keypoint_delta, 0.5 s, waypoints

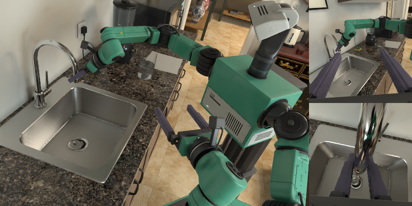R -233 601 892, -69 71 11, 15 0 99, 23. L 124 393 501, -32 8 94, 95 0 33, 80. Camera 992, 11 60 79, 98 -18 0

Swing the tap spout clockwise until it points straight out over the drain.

R501500501497500479502500520 L501500501500499500500499500
